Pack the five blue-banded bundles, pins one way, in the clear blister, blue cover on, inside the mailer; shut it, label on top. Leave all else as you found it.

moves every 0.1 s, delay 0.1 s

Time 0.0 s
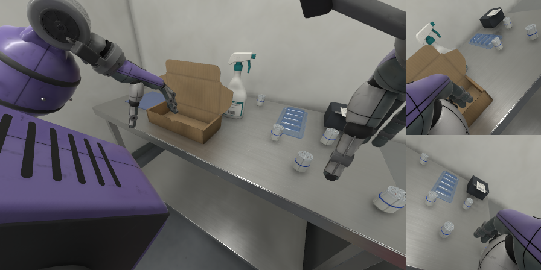C536 R549536292500600500576500565096t515488623i521606624m504606625r487607622e584497223 L468549340500600500424500435096t515512623i521394624m504394625r487393622e398550305 E549536

hold
R500498500 L500498500
R500493500e501503504 L500493500e503498503
R499486499e502502506 L499487500e504494504
R499481500e501496506 L500481500e504487504
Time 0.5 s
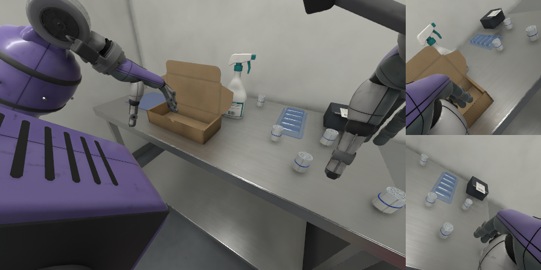C536 R549535292500600500576500565096t515488623i521606624m504606625r487607622e585501225 L468548340500600500424500435096t515512623i521394624m504394625r487393622e400552306 E549536

R500477500e499491504 L500477499500500500500e504482505
R500472500e498488504 L500472499e505479507
R500471500e497487503 L500470500e504478507
R500477500500500499500e498487502 L500477500e502480504
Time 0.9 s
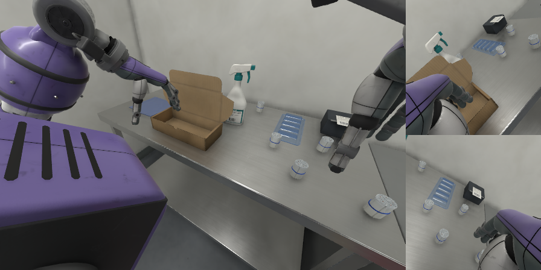C536 R551534294500600500576500565096t515488623i521606624m504606625r487607622e586505228 L470546341500600500424500435096t515512623i521394624m504394625r487393622e403553311 E549536

R500480500e498487501 L500480500e501482502
R500481500e498487501 L500481500e501483501
R500478500e498486501 L500478501e502481502
R500477500e498485501 L500477500e502480502
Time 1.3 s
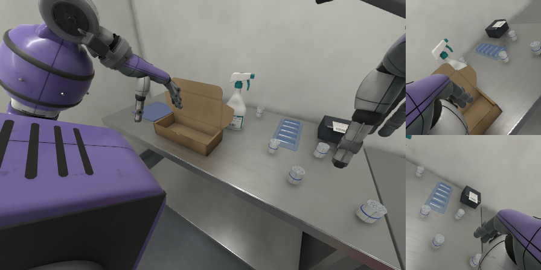C536 R553533295501600500576499565096t515488623i521606624m504606625r487607622e586508230 L472546343500600500424500435096t515512623i521394624m504394625r487393622e405553313 E549536

R500477500e498485501 L500477500e502480502
R500478500e498485501 L500477500e502480502
R500476500e497485501 L500476500e502479502
R500477500e497486502 L501477500e502479502
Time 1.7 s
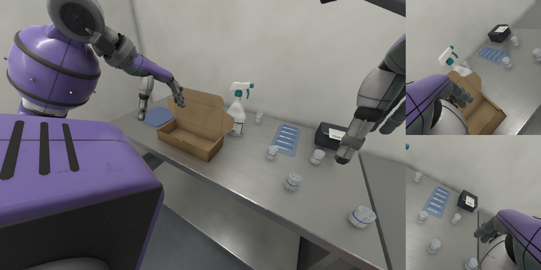C536 R554533296501600500576499565096t515488623i521606624m504606625r487607622e587511232 L473546344500600500424500435096t515512623i521394624m504394625r487393622e408554316 E549536

R500478501e497486502 L501477500e502479502
R500481501e498487501 L500480501e501482500
R500488500500500501500e499490499 L500487501e501488499
R501495500 Le503495500
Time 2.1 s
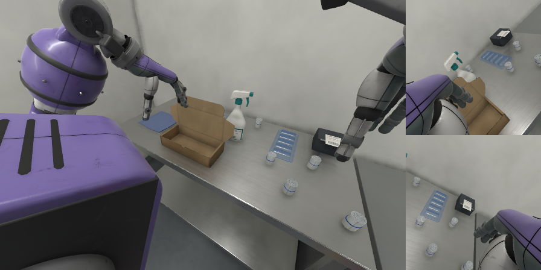C536 R556535298500600500576500565096t515488623i521606624m504606625r487607622e588516234 L475548346500600500424500435096t515512623i521394624m504394625r487393622e411556317 E549536

R501500500
hold
hold
hold
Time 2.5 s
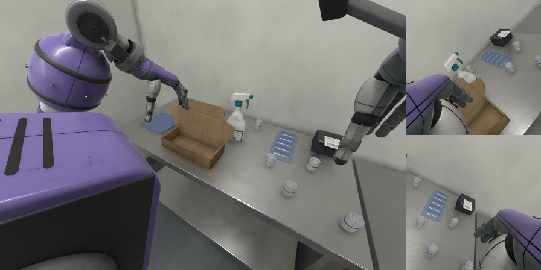C536 R557536299500600500576500565096t515488623i521606624m504606625r487607622e588516234 L476549346500600500424500435096t515512623i521394624m504394625r487393622e411557318 E549536

hold
hold
B500502500
B500504500
B500507499
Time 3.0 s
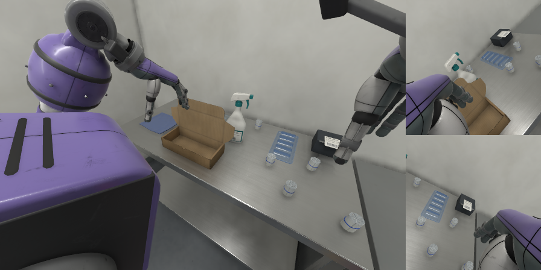C536 R557536299500600500576500565096t515488623i521606624m504606625r487607622e588516234 L475548346500600500424500435096t515512623i521394624m504394625r487393622e411557318 E549536

B500509499
L500500500 B500510499
B500512499
B501514499
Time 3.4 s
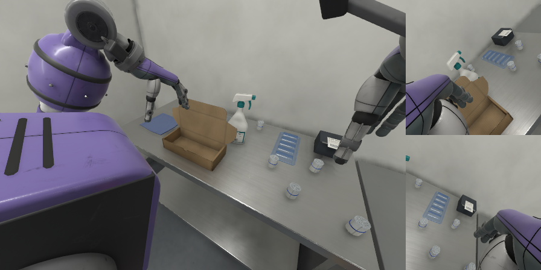C536 R557536299500600500576500565096t515488623i521606624m504606625r487607622e588516234 L476548346500600500424500435096t515512623i521394624m504394625r487393622e411557318 E549536

B501517499
B501519498
B500520498
B500521498
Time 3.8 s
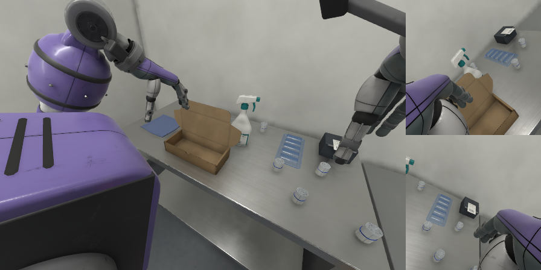C536 R557536298500600500576500565096t515488623i521606624m504606625r487607622e588516234 L476548346500600500424500435096t515512623i521394624m504394625r487393622e411557318 E549536

B500523498
B501526498
B501528498
B501529497
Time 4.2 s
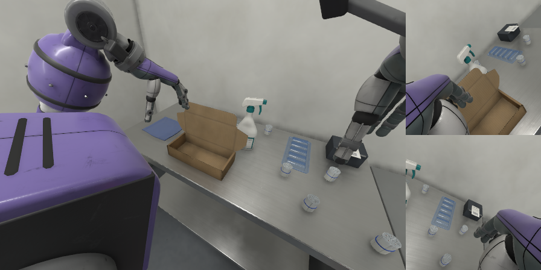C536 R557536298500600500576500565096t515488623i521606624m504606625r487607622e588516234 L476548346500600500424500435096t515512623i521394624m504394625r487393622e411557318 E549536

B501530497
B501531497
B501533497
B500534497
